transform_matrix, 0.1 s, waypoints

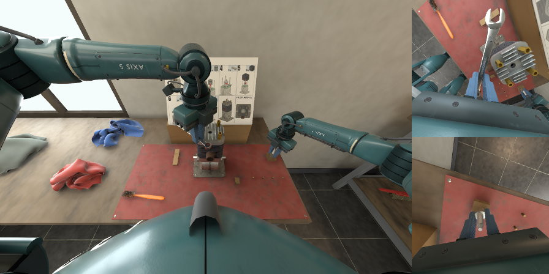R 528 -337 43, 0 0 -100, -87 -50 0, 20. L 404 23 286, 0 0 -100, 72 -70 0, 12. Base. Head 0 46. Camera 110 0 589, 70 0 -72, 0 -100 0
right matrix: 0.498 -0.867 -0.005 0.528 -0.867 -0.498 0.004 -0.337 -0.006 0.002 -1.000 0.043; gripper: 0.020
left matrix: 0.697 0.717 0.003 0.404 0.717 -0.697 -0.001 0.023 0.001 0.003 -1.000 0.286; gripper: 0.012
base: 0.000 0.000 0.000
head: -0.001 0.801

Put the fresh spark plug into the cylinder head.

right matrix: 0.490 -0.872 -0.002 0.528 -0.872 -0.490 0.004 -0.337 -0.004 0.000 -1.000 0.043; gripper: 0.010
left matrix: 0.699 0.715 0.005 0.403 0.715 -0.699 0.000 0.024 0.003 0.004 -1.000 0.286; gripper: 0.000
head: -0.005 0.799
